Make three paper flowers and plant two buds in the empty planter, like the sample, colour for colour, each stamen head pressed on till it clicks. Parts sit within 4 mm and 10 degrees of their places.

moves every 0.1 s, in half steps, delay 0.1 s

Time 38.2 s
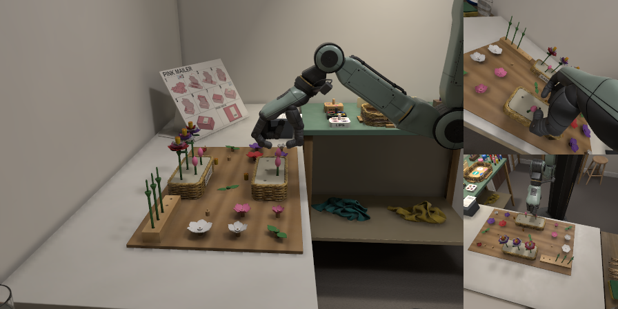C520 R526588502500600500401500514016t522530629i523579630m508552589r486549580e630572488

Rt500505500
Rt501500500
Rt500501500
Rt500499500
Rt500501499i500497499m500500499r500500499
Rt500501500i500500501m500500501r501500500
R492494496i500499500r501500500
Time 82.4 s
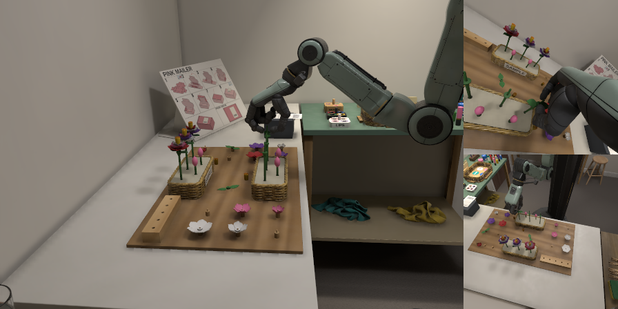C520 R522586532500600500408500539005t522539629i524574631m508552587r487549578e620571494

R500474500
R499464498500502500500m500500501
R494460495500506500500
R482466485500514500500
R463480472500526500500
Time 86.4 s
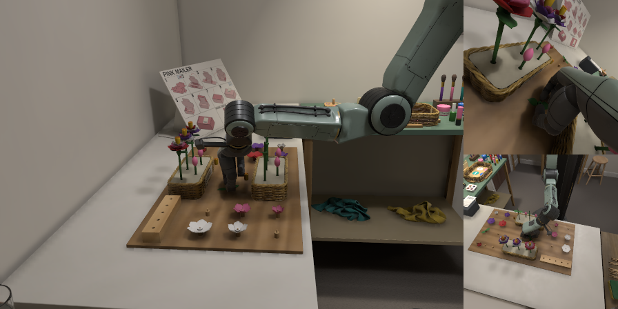C520 R493617508500600500488500599004t523540629i524573631m508552589r487549579e587560484

R498498501t500504500i501495500
Rt500504500i501495500
Rt500503500i500495500
Rt500499499i500499499
Rt500502498i500497498m500500498r500500498
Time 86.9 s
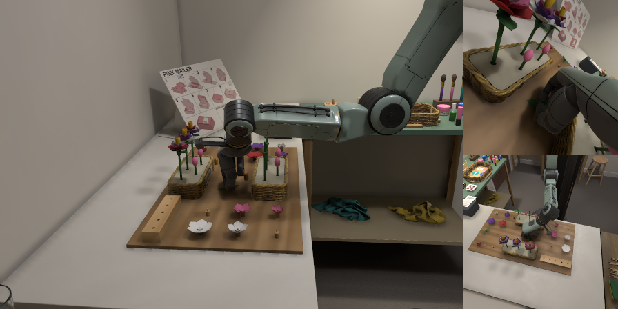C520 R493617509500600500488500599000t522543630i525567632m508552589r487549579e587560484

Rt501502498m500500496r500500496
Rt501504499
Rm500500496r500500496
Rm500500496r500500497
Ri501497498m500500496r500501497
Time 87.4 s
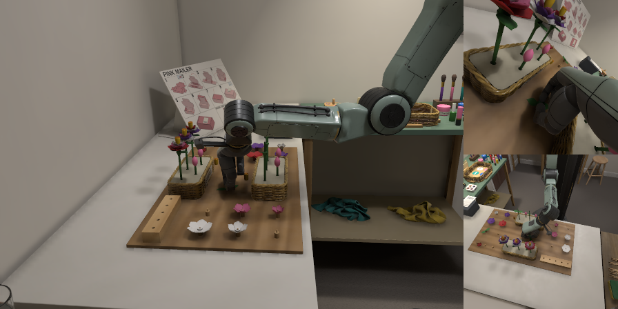C520 R493617509500600500488500599000t522543629i524567631m508552584r487549575e587560484

hold
hold
R500496500t500503498m500501499r500501498
R500490500
R501482502498496501500
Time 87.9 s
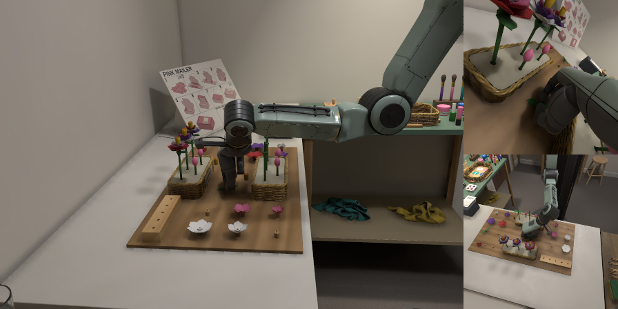C520 R493617509500600500488500599000t522543629i525567631m508553581r487550572e587560484

R503474500500492500500
R504464502500484500500
R507450503500474500500
R512444504500468500500
R515442504500466500500
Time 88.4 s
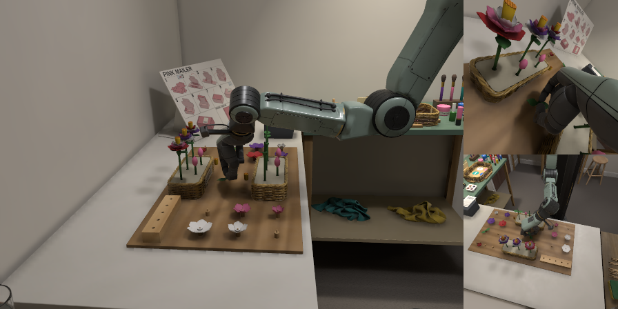C520 R494606509500600500472500596000t522543629i525567631m508553580r487550571e592563485

R519444506500466500500
R523446508500466500500
R526448509500466500500
R530450508499466498500
R531450510499466498500
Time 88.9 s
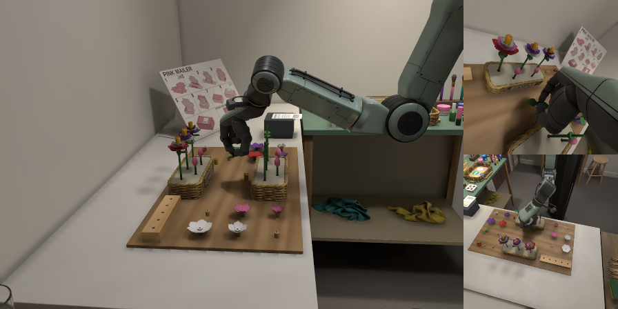C520 R500591511500600500442500582000t522543629i525567631m508553580r487550571e602567488

R535452512500466500500
R538454512500466500500
R538456512500468500500
R541460513499468498500
R544464513499466498500
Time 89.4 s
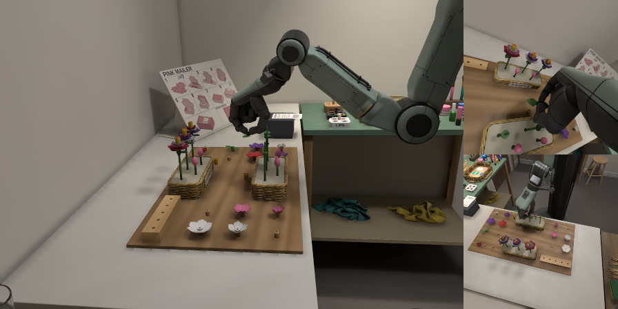C520 R510578514499600500419499559000t522543629i525567631m508553580r487550571e609569491

R542472515500468500500
R535488512500474500500
R523498508499484498500
R510502503499494498500
hold
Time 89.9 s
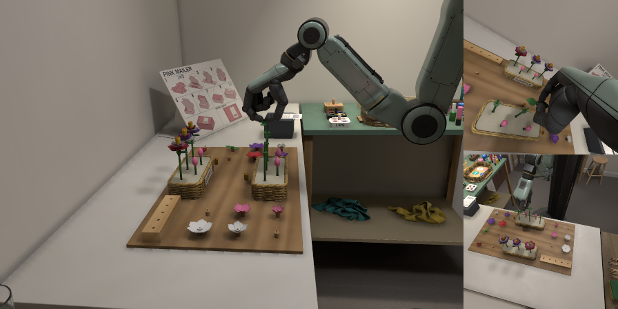C520 R519573517500600500408500539000t522543629i525567631m508553580r487550571e614570492

hold
hold
hold
hold
hold
R504510488
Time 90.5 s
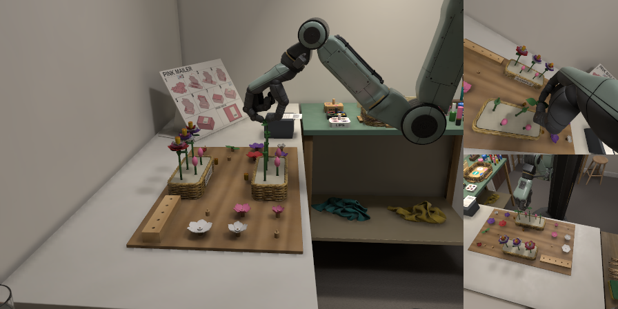C520 R519574517500600500408500539000t522543629i525567631m508553580r487550571e614570492

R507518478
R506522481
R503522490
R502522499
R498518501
